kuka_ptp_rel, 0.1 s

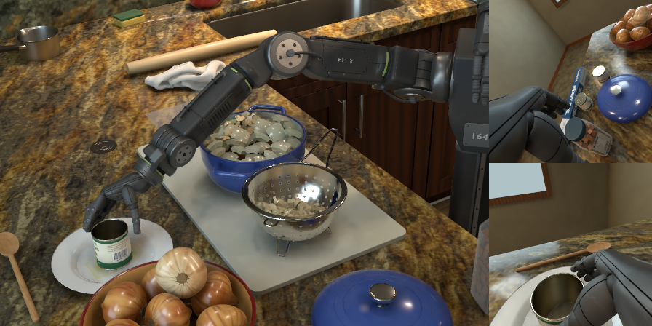R joints -49 123 -7 56 136 -3 74, 571 -723 72, 74 9 -67, 15 -99 2, 81, tips 13 -11 103, 17 89 104, 3 90 105, -11 91 102, -23 86 87. L joints 161 3 -112 84 127 -77 70, 404 -82 356, 0 0 -100, -100 0 0, 81, tips 13 10 103, 18 -89 104, 3 -90 105, -11 -90 102, -24 -88 86. Torso joints 664. Camera 1559 -98 890, -81 -28 -52, -30 95 -5

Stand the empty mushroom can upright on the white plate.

R: PTP_REL {A1 5.60, A2 0.43, A3 -3.05, A4 1.83, A5 -0.79, A6 -1.74, A7 -0.42}
L: PTP_REL {A1 -0.03, A2 -0.03, A3 -0.01, A4 -0.05, A5 0.00, A6 0.00, A7 -0.02}
